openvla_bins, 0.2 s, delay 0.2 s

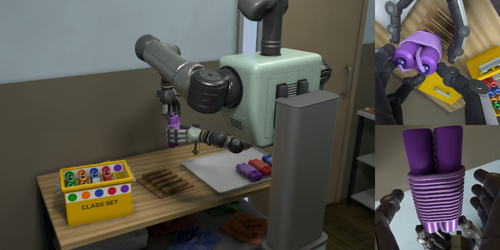R -60 26 1881, -86 -17 48, -51 30 -81, 101, tips 0 -61 145, 23 59 147, 0 58 147, -23 59 147. L -84 -31 1833, 3 91 41, -36 39 -85, 56, tips 0 6 143, 23 -66 146, 0 -68 146, -23 -26 147. Base. Camera 963, -1 -94 -35

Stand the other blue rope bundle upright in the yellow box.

157 133 127 117 132 121 207 128 128 128 128 128 128 128 128 128 128 128 128 116 128 117 128 115 123 84 128 128 128 128 128 128 128 128 128 128 128 128 128 128 128
